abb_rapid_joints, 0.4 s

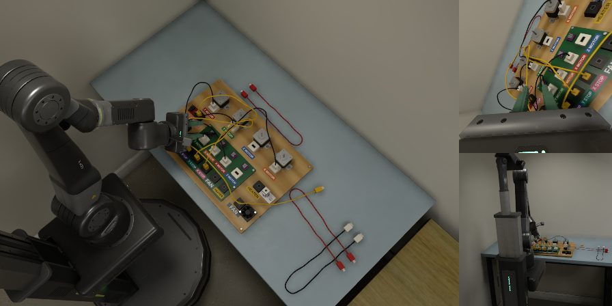R joints -12 22 123 62 -13 5, 449 6 128, 68 -6 -73, -64 -54 -55, 27. Torso joints 431. Base. Camera 230 -498 1237, 20 32 -93, 74 -67 -7
MoveAbsJ [-12.0,22.2,122.6,61.6,-13.1,5.4], vmax, fine, tool0;
g_MoveTo 26.9;
Set_torso [431.1];
Set_base [0.0,0.0,0.0];

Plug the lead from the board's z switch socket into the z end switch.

MoveAbsJ [1.5,22.5,117.3,69.8,-8.7,13.4], vmax, fine, tool0;
Set_base [0.1,0.0,0.0];
